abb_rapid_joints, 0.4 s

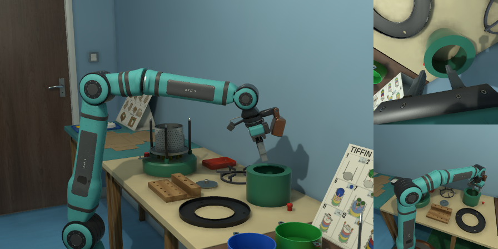R joints 55 5 93 3 66 -10, 473 -578 182, 19 -20 -96, 72 69 0, 50. Camera -799 -1504 614, 68 71 -20, 72 -70 -2
MoveAbsJ [55.3,4.9,92.8,3.0,66.3,-10.1], vmax, fine, tool0;
g_MoveTo 49.6;

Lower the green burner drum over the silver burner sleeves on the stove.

MoveAbsJ [57.0,8.6,91.4,3.3,65.0,-11.9], vmax, fine, tool0;
